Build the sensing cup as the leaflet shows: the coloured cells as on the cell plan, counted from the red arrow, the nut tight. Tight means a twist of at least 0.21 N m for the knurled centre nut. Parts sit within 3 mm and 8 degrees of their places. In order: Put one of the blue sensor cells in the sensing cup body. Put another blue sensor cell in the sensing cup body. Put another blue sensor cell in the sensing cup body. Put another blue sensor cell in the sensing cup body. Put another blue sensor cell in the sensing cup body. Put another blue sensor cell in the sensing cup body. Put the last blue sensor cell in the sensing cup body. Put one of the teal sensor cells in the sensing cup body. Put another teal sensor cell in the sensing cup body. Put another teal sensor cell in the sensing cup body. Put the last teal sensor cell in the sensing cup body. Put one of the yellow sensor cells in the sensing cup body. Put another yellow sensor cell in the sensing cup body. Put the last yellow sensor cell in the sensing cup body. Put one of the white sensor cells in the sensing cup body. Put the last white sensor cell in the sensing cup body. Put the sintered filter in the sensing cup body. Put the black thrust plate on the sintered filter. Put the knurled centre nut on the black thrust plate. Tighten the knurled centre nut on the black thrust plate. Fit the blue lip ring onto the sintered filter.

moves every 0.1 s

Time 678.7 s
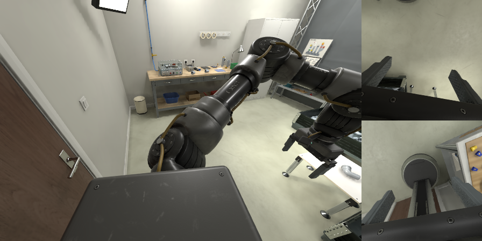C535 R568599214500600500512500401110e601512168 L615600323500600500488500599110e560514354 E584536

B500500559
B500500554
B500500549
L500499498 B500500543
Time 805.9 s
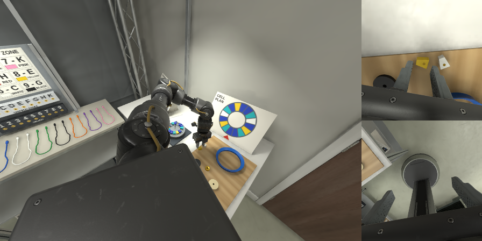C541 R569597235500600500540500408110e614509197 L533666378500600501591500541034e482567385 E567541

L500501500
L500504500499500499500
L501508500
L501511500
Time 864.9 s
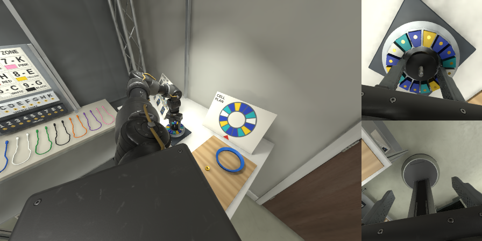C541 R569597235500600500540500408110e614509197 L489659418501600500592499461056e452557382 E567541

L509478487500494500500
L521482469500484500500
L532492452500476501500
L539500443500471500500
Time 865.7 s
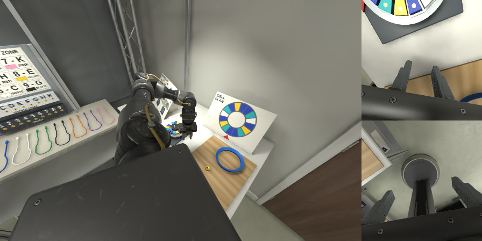C541 R569597235500600500540500408110e614509197 L513657383500600500597500523038e458559383 E567541

L540510441500469500500e545517506
L540510440500468500500e550517505
L540510440499468500500e555522501
L539509440499469500500e558524497
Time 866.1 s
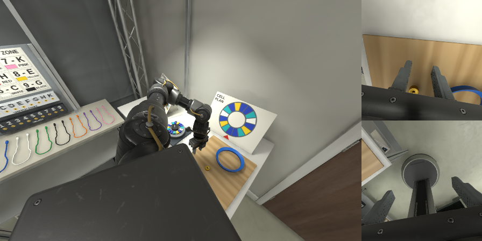C541 R569597235500600500540500408110e614509197 L526661364500600501583500556038e476566385 E567541

L538510443500471500500e561524493
L534510448500473500500e562517489
L526513461500479500500e549513489
L515515478500488500500e529509492
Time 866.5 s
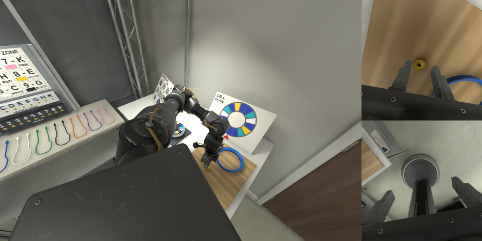C541 R569597235500600500540500408110e614509197 L540665344500600501559500581038e499574382 E567541

L505513492500495500500
L500507498
hold
hold
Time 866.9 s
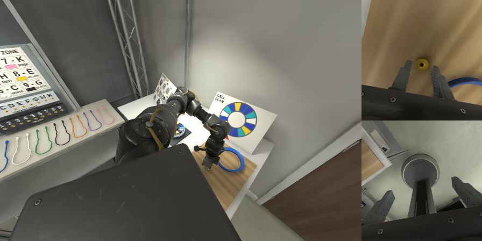C541 R569597235500600500540500408110e614509197 L541668342500600501555500584038e503576380 E567541

hold
L501509499
L501517500499500499500
L500517500
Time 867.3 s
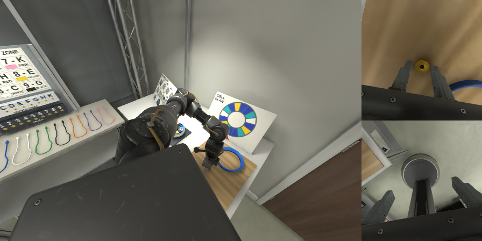C541 R569597235500600500540500408110e614509197 L541673342500600500555500584038e502577380 E567541

L500509501500500500482
L500503500500500500500
L500501499
hold
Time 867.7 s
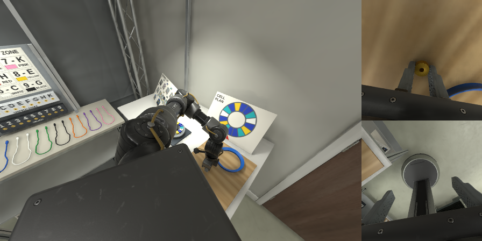C541 R569597235500600500540500408110e614509197 L542674342500600500555500584025e502579380 E567541

L500499499
L500489500
L498478503500498500500
L489469517500489500500
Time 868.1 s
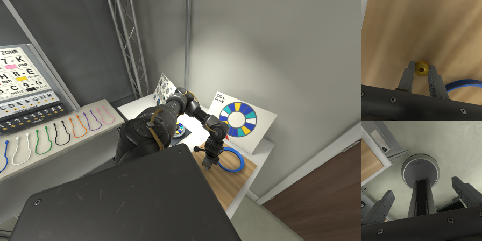C541 R569597235500600500540500408110e614509197 L541670342500600500554500584025e501577380 E567541

L478468533500478500500
L467474548500469500500
L461482556500464500500
L458487560500462500500
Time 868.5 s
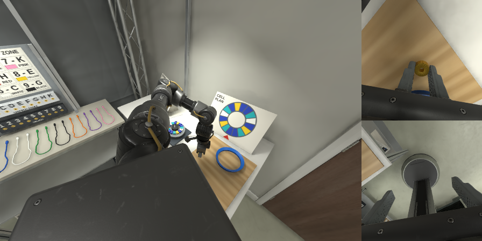C541 R569597235500600500540500408110e614509197 L528660361501600500514500599025e482567385 E567541

L459488560500462500500
L460487560500462500500
L460487560500461500500
L460487559501462500500
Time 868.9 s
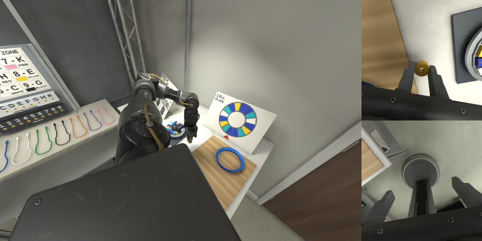C541 R569597235500600500540500408110e614509197 L515655381501600500470501595025e460559384 E567541

L459488560501461500500
L459488560500461500500
L460488559500462500500
L463488555500465501500
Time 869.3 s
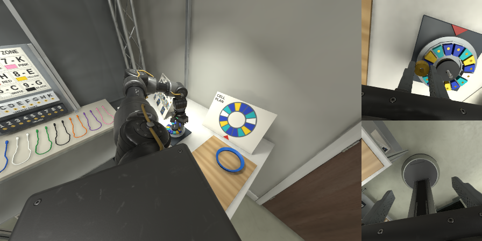C541 R569597235500600500540500408110e614509197 L497650406501600500423501563025e449554381 E567541

L467491548501469501500
L478499533501478500500
L488508518501488500500
L495509507
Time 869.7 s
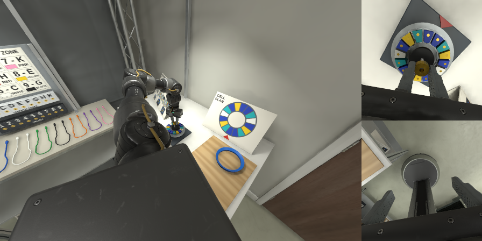C541 R569597235500600500540500408110e614509197 L488651418500600500409500541025e448554380 E567541

hold
L501500500500500500500
L501499499
hold
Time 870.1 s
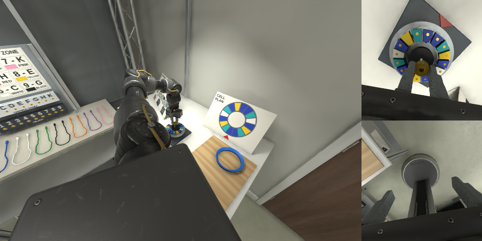C541 R569597235500600500540500408110e614509197 L488651418500600500408500540025e449555381 E567541

L501501499
L501503500
L501505500
L500506500
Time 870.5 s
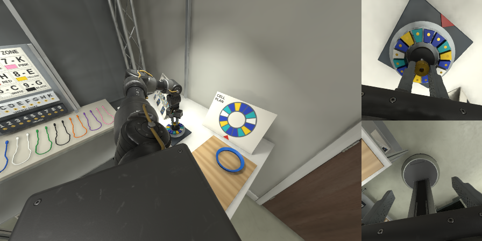C541 R569597235500600500540500408110e614509197 L489652418500600500409500540025e449555381 E567541

L500506499
L499506499
L500506499
L500506500
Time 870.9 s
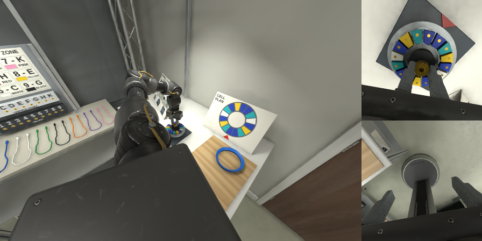C541 R569597235500600500540500408110e614509197 L489655418500600500409500540025e450556381 E567541

L500506500
L500506500
L500506499
L500505499
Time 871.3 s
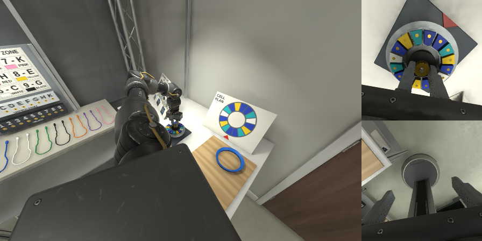C541 R569597235500600500540500408110e614509197 L488658418500600501408500540025e451556381 E567541

hold
L501501499499500500500
L501499499500500500500
hold
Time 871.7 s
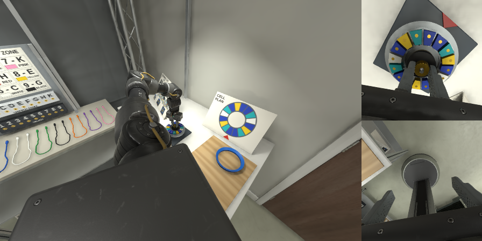C541 R569597235500600500540500408110e614509197 L488658418500600501408500540025e451557381 E567541

hold
hold
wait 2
L501499499499511500500
L501499499499525500500
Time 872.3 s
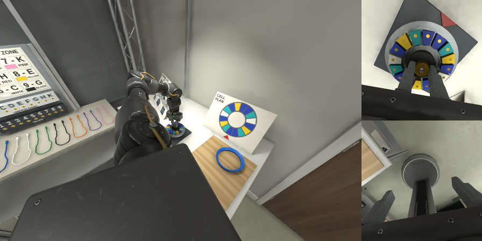C541 R569597235500600500540500408110e614509197 L489658418500600500412500548025e451557381 E567541

L501499499499542500500
L501500499500554500500
L501500499500561500500
L501500499500563500500
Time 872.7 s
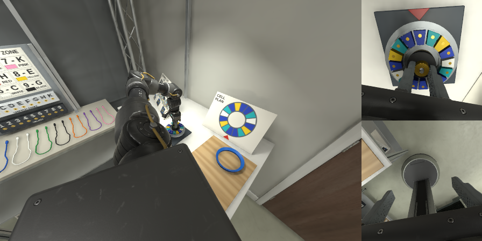C541 R569597235500600500540500408110e614509197 L489658418500600500464500593025e452557381 E567541

L501500500500563501500
L501500500500563501500
L501500500500563501500
L501500500500562500500
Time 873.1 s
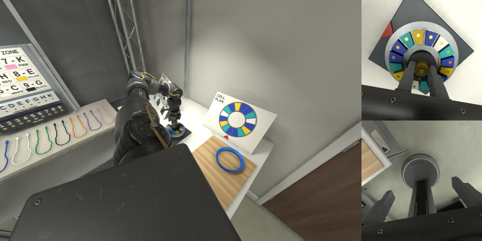C541 R569597235500600500540500408110e614509197 L488658418499600500544500590025e452557382 E567541

L501500500500563500500
L501500500500563500500
L501500500500563500500
L501500500500562500500
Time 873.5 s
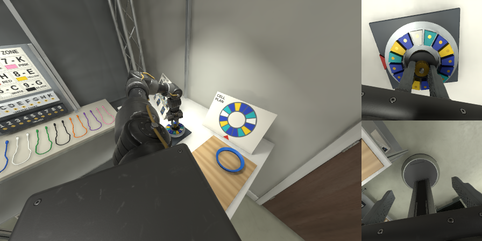C541 R569597235500600500540500408110e614509197 L489658418499600501593500538025e452557381 E567541

L501500500500563500500
L501500500500563501500
L501500500500562501500
L501500500500562501500
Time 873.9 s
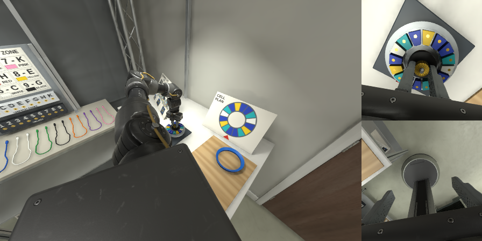C541 R569597235500600500540500408110e614509197 L489658418500600501585501448025e451557381 E567541

L501500500500562500500
L501500500500562500500
L501500500500562500500
L501500500500562500500
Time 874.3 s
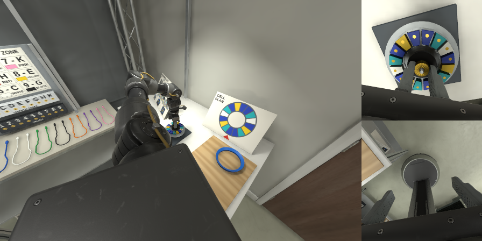C541 R569597235500600500540500408110e614509197 L489658418500600501529501404025e451557381 E567541

L501500500500562500500
L501500500500561501500
L501500500500551501500
L501500500500538500510
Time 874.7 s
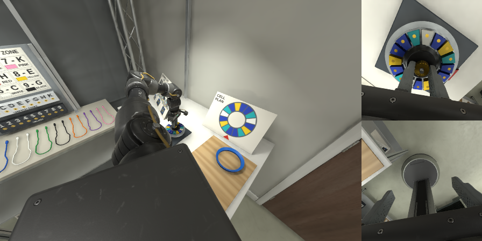C541 R569597235500600500540500408110e614509197 L489658418500600501448501415025e451557381 E567541

L501500500500521500507
hold
hold
L499499500500498500500
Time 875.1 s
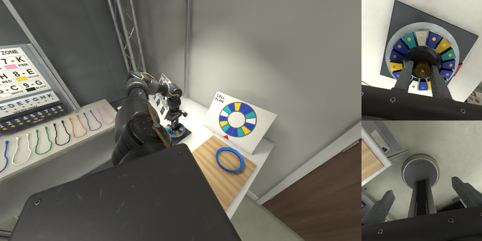C541 R569597235500600500540500408110e614509197 L489658418500600501438501422032e451557381 E567541

L499499499500489500500
L499499499500477500500
L500500500500461500500
L500500500500450499500
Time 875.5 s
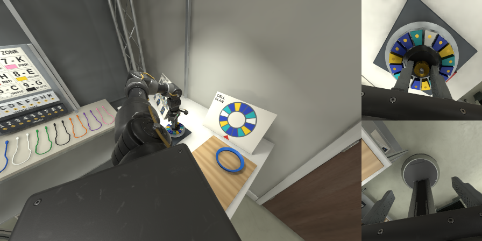C541 R569597235500600500540500408110e614509197 L489658418500600501470501405032e451557381 E567541

L500500500500443499500
L500500500500442500500
L500500500500441500500
L500500500500441500500
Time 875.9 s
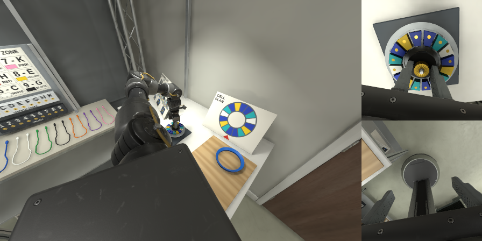C541 R569597235500600500540500408110e614509197 L489658418500600501545501411032e451557381 E567541

L500500499500441500500
L500500499500441500500
L500499499501440500500
L500499500501441500500
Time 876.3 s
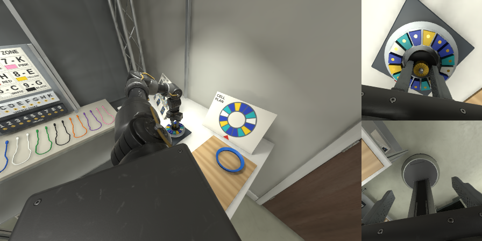C541 R569597235500600500540500408110e614509197 L489658418500600501591501460032e451557381 E567541

L500500500500441500500
L500500500500441499500
L500500500500441499500
L499499500500441500500
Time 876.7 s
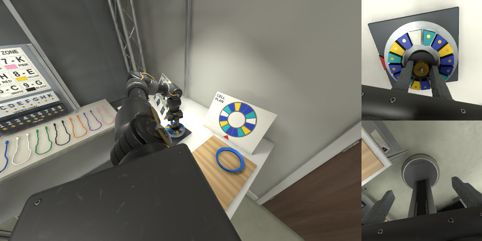C541 R569597235500600500540500408110e614509197 L489658418500600501589500545032e451557381 E567541

L500500499500441500500
L500500499500441500500
L500500500500441500500
L500499500500441499500
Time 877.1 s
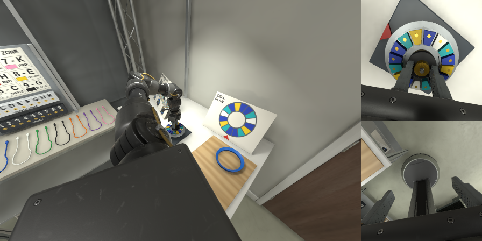C541 R569597235500600500540500408110e614509197 L489658418499600500540500592032e451558381 E567541

L500500500500441499500
L500500499500441500500e500498501
L500500500500441500500
L501499500500442500500
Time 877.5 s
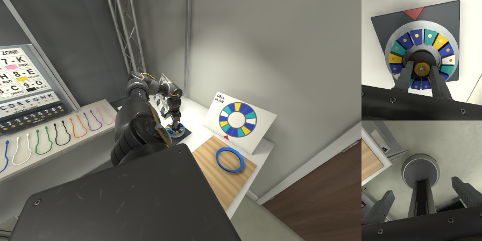C541 R569597235500600500540500408110e614510197 L489659418499600500455500589032e452558381 E567541

L500500499500441500500
L500499499500441499500
L500500500500441499500
L500499500500443499500
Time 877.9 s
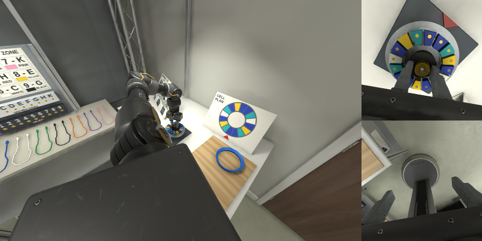C541 R569597235500600500540500408110e614510197 L489658418500600500405500531032e451558381 E567541

L500500500500452500500
L500500500500464500488
L500500500500479500500
hold
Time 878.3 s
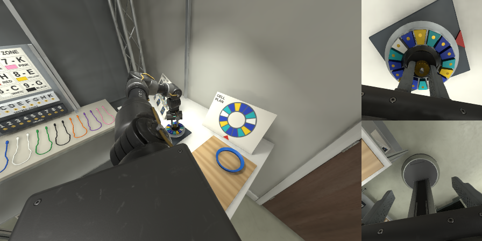C541 R569597235500600500540500408110e614510197 L488659418500600500401500489026e451558381 E567541

hold
hold
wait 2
L501499499500511500500
L501499499500524500500
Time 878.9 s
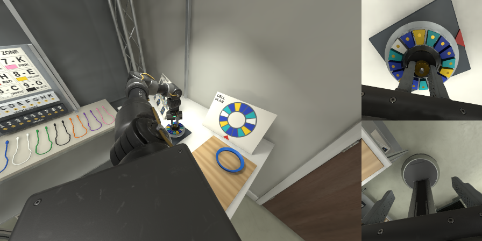C541 R569597235500600500540500408110e614510197 L489659418500600500400500497025e451558381 E567541

L501499499500540500500
L501499499500551500500
L501499499500557500500
L501499499500559501500
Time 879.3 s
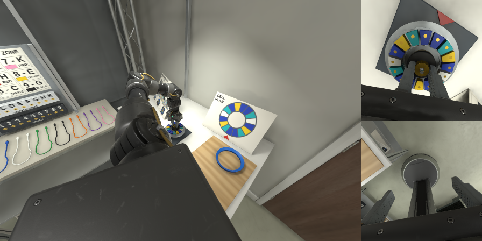C541 R569597235500600500540500408110e614510197 L489659418500600500419500559025e451558381 E567541

L501499499500560501500
L500499499500560500500
L501499499500559500500
L501499499500559500500
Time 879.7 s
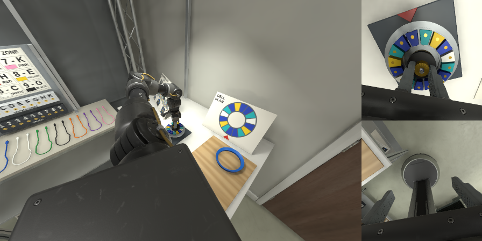C541 R569597235500600500540500408110e614510197 L488659418499600500476500597026e451558381 E567541

L501500499500559500500
L501500500500559500500
L501500500500559500500
L501500500500559500500
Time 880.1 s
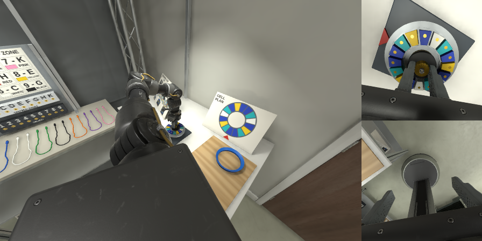C541 R569597235500600500540500408110e614510197 L489659418499600501559500580025e452558381 E567541

L501500500500559500500
L501500500500559501500
L501500500500559501500
L501500500500559500500
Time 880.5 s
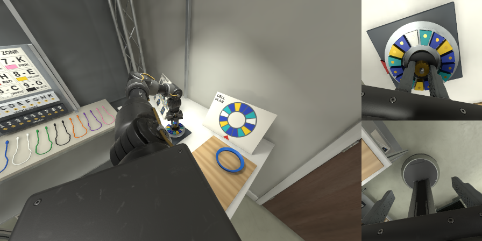C541 R569597235500600500540500408110e614510197 L489659418499600501599501515026e452558381 E567541

L501500500500559500500
L501500500500559500500
L501500500500559500500
L501500500500559500500
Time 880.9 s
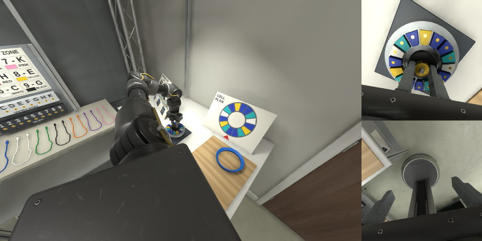C541 R569597235500600500540500408110e614510197 L489659418500600501581501441025e451558381 E567541

L501500500500560500500
L501500500500559500500
L501500500500559500500
L501500500500559500500
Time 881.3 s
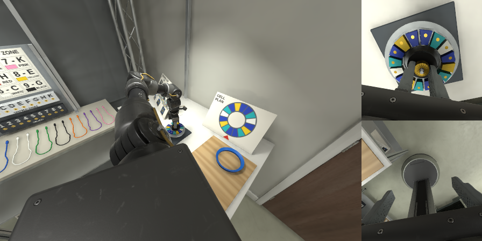C541 R569597235500600500540500408110e614510197 L489659418500600501515501401025e451558381 E567541

L501500500500559500500
L501500500500557500500
L501500500500548500500
L501500499500536500510
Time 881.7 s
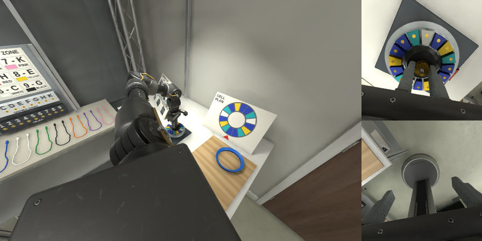C541 R569597235500600500540500408110e614510197 L489659418501600500453501412025e451558381 E567541

L501499499500520500507
hold
hold
L500500500500498500500
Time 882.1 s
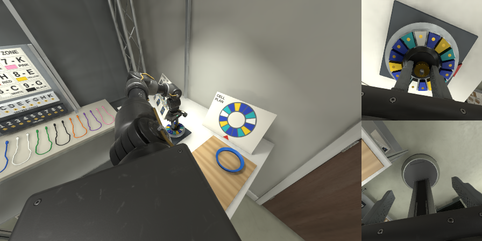C541 R569597235500600500540500408110e614510197 L489659418501600500438501422032e451558381 E567541

L500500500500489500500
L500500500500477500500
L500500500500461500500
L500500500500450500500
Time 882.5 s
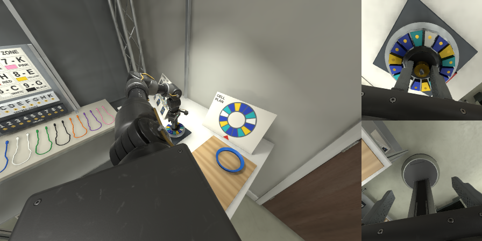C541 R569597235500600500540500408110e614510197 L489659418501600500461501408032e451558381 E567541

L500500500500443500500
L499500500500441500500
L499500500500441500500
L500499500500441500500
